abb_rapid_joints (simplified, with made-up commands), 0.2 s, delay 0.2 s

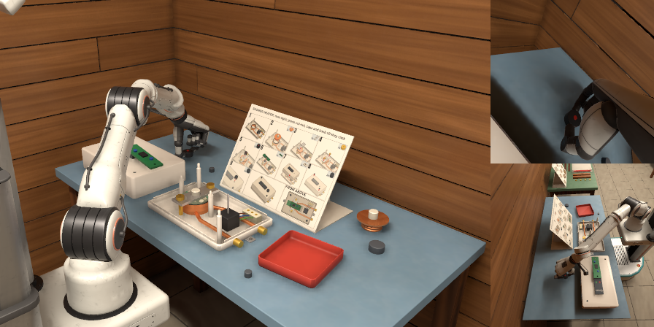R joints -39 49 60 -35 46 26, 718 493 18, -1 -1 -100, 97 26 -2, 18, tips 25 39 154, 24 92 156, 9 64 89, -15 61 79, -31 60 72. Torso joints 441. Base. Camera -384 -929 787, 64 65 -41, 72 -70 2
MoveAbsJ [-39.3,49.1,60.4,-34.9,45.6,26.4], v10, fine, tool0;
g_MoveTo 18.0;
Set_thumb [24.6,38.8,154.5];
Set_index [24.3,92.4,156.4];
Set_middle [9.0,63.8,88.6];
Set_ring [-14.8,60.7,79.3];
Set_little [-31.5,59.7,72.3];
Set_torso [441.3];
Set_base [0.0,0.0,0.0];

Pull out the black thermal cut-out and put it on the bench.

MoveAbsJ [-39.3,49.0,61.4,-35.0,43.9,28.0], v20, fine, tool0;
g_MoveTo 2.4;
Set_thumb [27.3,62.0,145.3];
Set_index [28.8,70.2,145.8];
Set_middle [9.0,63.9,88.5];
Set_ring [-15.1,61.2,78.8];
Set_little [-30.8,59.6,72.3];
